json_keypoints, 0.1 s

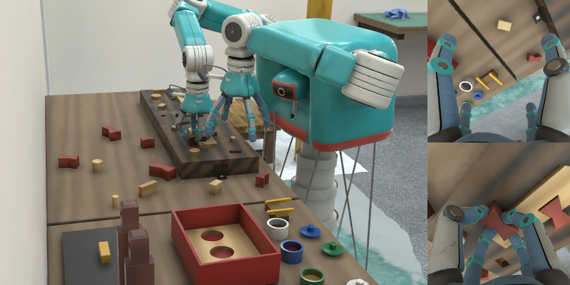R 417 30 69, -1 -4 -100, -99 12 1, 40, tips 0 -26 122, 12 0 123, 0 27 122, -10 0 122. L 417 282 183, 0 0 -100, 0 -100 0, 126, tips 0 73 123, 73 0 123, 0 -73 123, -73 0 123. Base. Camera 938 1355 599, -37 -86 -36, -92 39 3
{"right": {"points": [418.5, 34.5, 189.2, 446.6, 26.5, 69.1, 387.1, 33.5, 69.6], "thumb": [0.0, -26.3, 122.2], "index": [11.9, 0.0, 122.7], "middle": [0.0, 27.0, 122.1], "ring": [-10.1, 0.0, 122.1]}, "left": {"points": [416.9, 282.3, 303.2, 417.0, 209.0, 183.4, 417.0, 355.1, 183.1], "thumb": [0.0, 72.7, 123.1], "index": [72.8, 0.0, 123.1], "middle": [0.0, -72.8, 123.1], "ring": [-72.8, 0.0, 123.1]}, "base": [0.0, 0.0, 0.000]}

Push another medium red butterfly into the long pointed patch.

{"right": {"points": [418.3, 34.7, 189.3, 447.3, 26.3, 69.1, 385.5, 33.5, 69.8], "thumb": [0.0, -28.2, 122.4], "index": [13.8, 0.0, 123.0], "middle": [0.0, 28.9, 122.3], "ring": [-12.0, 0.0, 122.3]}, "left": {"points": [417.6, 282.6, 303.1, 417.5, 209.2, 183.2, 417.5, 355.3, 182.9]}, "base": [0.1, 0.0, 0.000]}
